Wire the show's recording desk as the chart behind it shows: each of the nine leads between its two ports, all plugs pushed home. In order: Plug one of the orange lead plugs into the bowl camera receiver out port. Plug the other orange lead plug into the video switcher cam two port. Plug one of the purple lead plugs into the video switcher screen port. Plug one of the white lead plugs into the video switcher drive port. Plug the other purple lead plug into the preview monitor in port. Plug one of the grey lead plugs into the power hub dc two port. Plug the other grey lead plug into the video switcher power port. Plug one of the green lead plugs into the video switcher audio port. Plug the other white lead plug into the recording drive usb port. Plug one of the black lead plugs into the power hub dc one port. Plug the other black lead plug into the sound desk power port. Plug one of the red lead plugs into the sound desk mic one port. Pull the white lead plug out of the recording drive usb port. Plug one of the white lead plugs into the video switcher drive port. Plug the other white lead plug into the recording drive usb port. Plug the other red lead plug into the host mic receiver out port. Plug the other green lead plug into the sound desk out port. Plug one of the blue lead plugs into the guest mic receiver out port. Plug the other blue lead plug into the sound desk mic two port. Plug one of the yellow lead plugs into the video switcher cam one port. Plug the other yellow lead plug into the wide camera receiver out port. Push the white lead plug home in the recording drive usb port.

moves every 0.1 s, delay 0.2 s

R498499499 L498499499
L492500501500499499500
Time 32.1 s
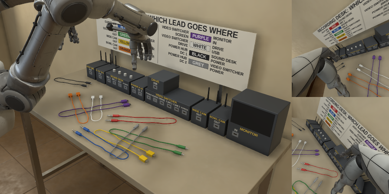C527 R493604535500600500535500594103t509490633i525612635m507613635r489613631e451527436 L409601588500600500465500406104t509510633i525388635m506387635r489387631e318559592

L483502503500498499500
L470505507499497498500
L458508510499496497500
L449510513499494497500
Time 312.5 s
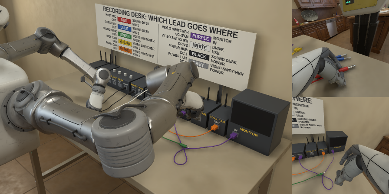C527 R535629470494591542599500512010t517532622i518569624m507547580r489543571e489579361 L428686553459591490478500598002t518463622i519436623m507453580r489457571e374601600

Lt501487495i503514493m500500497r500500497
Lt502481492i504520489m500500496
L498501499t501481492i503518490r500500497
L498501499t502481492m500500497r500500497
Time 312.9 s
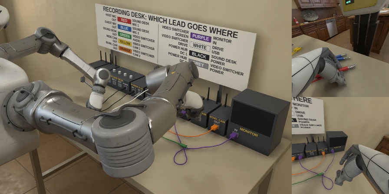C527 R535629470494591542599500512010t517532622i518569624m507547580r489543571e489579361 L428686553459591490478500598000t518461621i520438622m507453578r489457569e374601600

Lt502481493m500500497r500500497
Lt501482493m500500497r500500497
Lt502482493i501518490m500500497r500499497
L498496499t502482493m500500497r500499497
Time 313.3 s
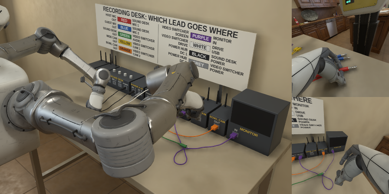C527 R535629470494591542599500512010t517532622i518569624m507547580r489543571e489579361 L428686553459591491478500598000t518460621i522438622m507453574r489457565e374601600

L498489500t502482493m500500497r500499497
L499477500t502484494i503516492m500500497r500499498
L499466501500501500500t501489496i502510495m500499497r500499498
L499463506500506500500t501493498i501507497r500499499
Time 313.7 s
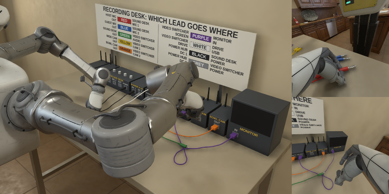C527 R535629470494591542599500512010t517532622i518569624m507547580r489543571e489579361 L427684553459591491478500598000t518460621i519438623m507453570r489455562e373598601

L498466515500515500500t501492497i502508496m500499499r500498499
L498473524500523500500t501489496i502511495
L498480530500528500500t501487495i502513493m500499500
L498485532500531500500t502485494i503515492
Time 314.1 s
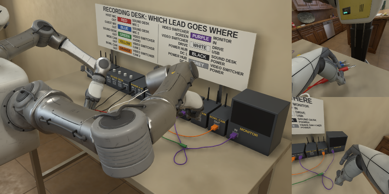C527 R535629470495591542599500512010t517532622i518569624m507547580r489543571e489579361 L427670557459591497492500600000t518461622i519438623m507452568r489453560e375590600

L497486533500532501500t502483493i504516491
L497486533500532501500t502481492i503518489
L497486533500531500500t502481492
L496486533501531500500t503480491i494516491e515485490
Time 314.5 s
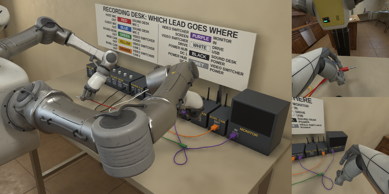C527 R535629470494591542599500512010t517532622i518569624m507547580r489543571e489579361 L427663572461591513534501594000t518460622i529441622m507451568r489453560e382586596

L496486533501532500500t503480491e513482490
L496488533501532500500e512475488
L496491533501532500500e508475489
L496493533501532500500
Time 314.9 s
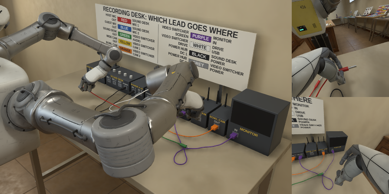C527 R535629470494591542599500512010t517532622i518569624m507547580r489543571e489579361 L426658586472592528571501570000t518460622i520439623m507451568r489453560e386578593

L496497534501532500500
L495501534501532500500
L495504534501532500500
L495507534500531500500
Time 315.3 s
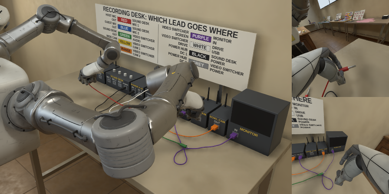C527 R535629470494591542599500512010t517532622i518569624m507547580r489543571e489579361 L426656600487592538595500532000t518460622i520439623m507451568r489453560e384571591

L495511534500531500500
L495513534500532500500
L495515534501532500500
L496517535500531500500
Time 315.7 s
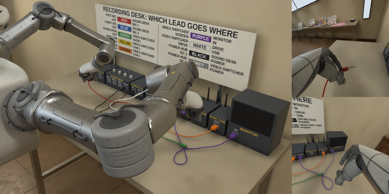C527 R535629470494591542599500512010t517532622i518569624m507547580r489543571e489579361 L425660614505592539599500488000t518460622i520439623m507451568r489453560e378569594

L498519536500530500500
L503521534500524499500
L511524530501514499500
L515523524501506499500
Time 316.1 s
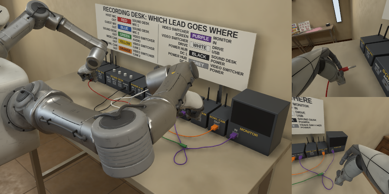C527 R535629470494591542599500512010t517532622i518569624m507547580r489543571e489579361 L425667629520592533585500448000t518460622i520439623m507451568r489453560e370570597

L514519517
L510513512
L507508509
L504504507
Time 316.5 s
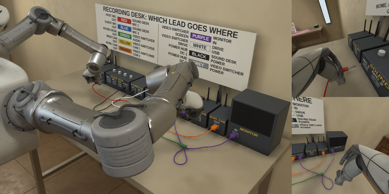C527 R535629470494591542599500512010t517532622i518569624m507547580r489543571e489579361 L431676638523592532581500441000t518460622i520439623m507451568r489453560e374578598

L502502504t504482492i502516492
L501501502t503488495i501510495m500500499
Lt503491497i499508497
Lt504491496i497508496
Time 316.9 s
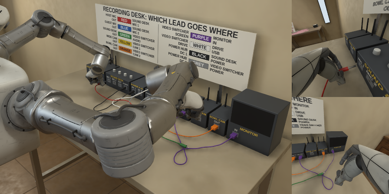C527 R535629470495591542599500512010t517532622i518569624m507547580r489543571e489579361 L433678640523592532581500441000t518460622i524439623m507451568r489453560e376580598

Lt504491496i500508496
Lt504491496i501508496
Lt504491497m500500501
Lt503491497
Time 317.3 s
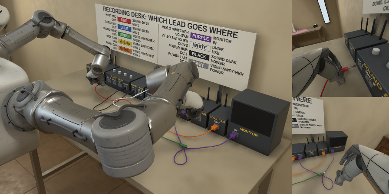C527 R535629470494591542599500512010t517532622i518569624m507547580r489543571e489579361 L434678640524592532581500441000t518460622i519438624m507451567r489453560e376580598

L500499501500501500500t503491497
L501498502500503500500t503491497
L501498503500504500500t503491497
L501498503500505500500t503491496
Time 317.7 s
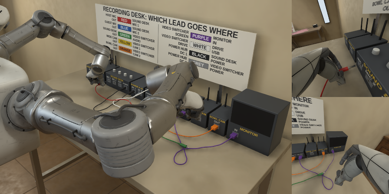C527 R535629470494591542599500512010t517532622i518569624m507547580r489543571e489579361 L434678641524592532580500440000t518460622i519438624m507451568r489453560e376580598

L502498504500504500500t503491496
L503499505t503491497
L504499505501501500500t503491497
L503499504t503491497
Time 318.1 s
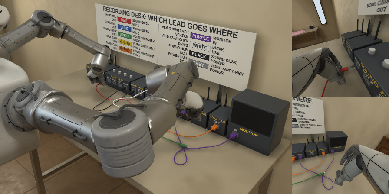C527 R535629470494591542599500512010t517532622i518569624m507547580r489543571e489579361 L435677642525592530576500436000t518460622i519438624m507451568r489453560e376580598

L501499502t503491497
L499500501500500499500t503491497
Lt503491497
L498499500t503491497
